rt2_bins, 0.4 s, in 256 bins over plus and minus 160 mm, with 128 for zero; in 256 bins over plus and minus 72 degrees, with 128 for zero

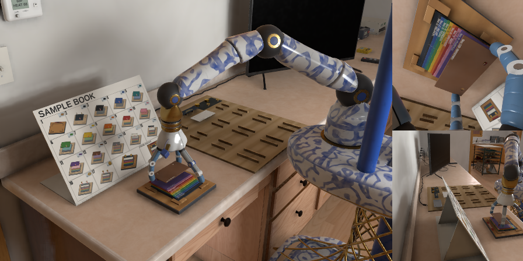R 407 477 827, 0 -1 -100, 100 1 0, 142, tips 0 -112 126, 59 30 149, -64 32 149. Base. Camera -313 1235 1492, 57 -69 -45, -77 -64 1

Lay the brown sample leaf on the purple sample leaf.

0 128 128 123 128 128 127 13 128 128 128 128 128 128 128 128 128 128 128 128
